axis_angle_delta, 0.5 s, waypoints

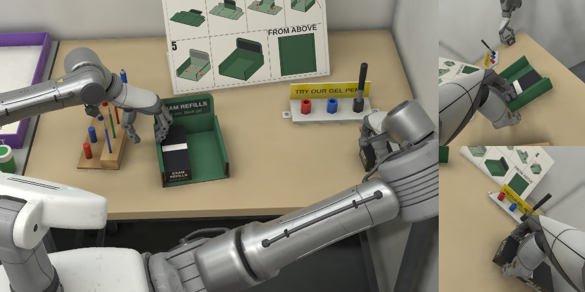R 427 -720 28, 4 -4 -100, 99 -10 4, 52, tips 13 14 134, 25 82 135, 7 82 135, -11 82 132. L 582 -226 66, 0 -1 -100, 6 100 -1, 34, tips 14 -25 134, 25 -74 135, 7 -76 135, -12 -77 131. Base. Camera -530 -152 1107, 70 -15 -70, -24 -97 -3

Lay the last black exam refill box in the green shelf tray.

right position: 0.0 5.5 4.0; rotation: 0.01 0.01 1.00 13.5; gripper: 3.7; thumb: 0.1 2.1 -0.3; index: -0.1 -1.1 -0.2; middle: 0.0 -0.8 -0.1; ring: 0.0 -0.4 -0.1
left position: 0.0 0.1 -0.8; rotation: 0.99 -0.10 -0.09 1.0; gripper: 4.0; thumb: 0.0 0.0 0.0; index: 0.1 -0.9 0.1; middle: -0.1 -0.2 0.2
base: 0.0 0.0 0.0
